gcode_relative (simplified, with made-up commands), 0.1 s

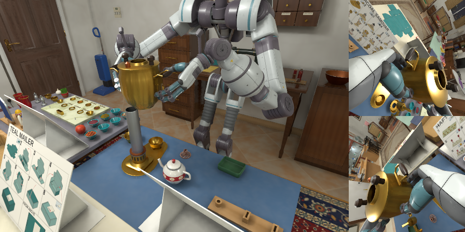R 683 -50 382, 8 95 -30, 82 -23 -52, 84, tips 19 15 153, 28 121 153, 4 119 154. L 665 87 384, 36 -88 -30, -72 -47 52, 85, tips 18 -13 152, 28 -120 153, 4 -118 154. Base. Camera 1222 633 662, -66 -57 -49, -64 77 -4

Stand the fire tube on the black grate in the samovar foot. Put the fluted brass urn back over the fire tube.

T1 G91 G1 X5.1 Y-16.5 Z0.7 A0.0 B0.0 C0.0 S69.0
T2 G91 G1 X5.1 Y-17.4 Z0.7 A0.0 B0.0 C0.0 S70.2
